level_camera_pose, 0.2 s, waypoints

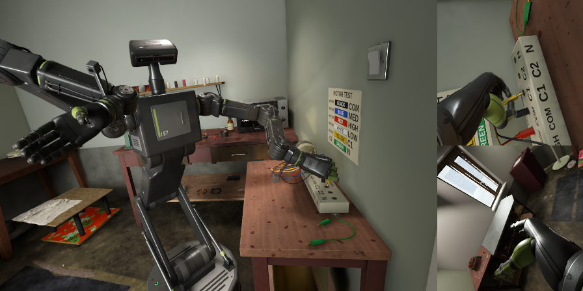R -317 47 385, 24 14 -96, -94 28 -20, 96, tips 15 -12 123, 21 106 124, 4 106 125, -13 107 122, -28 104 102. L 372 380 715, 73 58 36, -45 1 90, 1, tips 17 -34 106, 18 -56 108, 6 -44 66, -10 -42 59, -22 -40 54. Base. Camera 449, -3 27 96, 99 13 0
R421512346524514404406528480096t500500500i500500500m500500500r500500500l500500500 L593595429573558536455501590001t500500500i500500500m500500500r500500500l500500500 B500500500

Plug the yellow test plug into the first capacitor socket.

L593596429573559535455501589000t500497499i501504498 B499501500
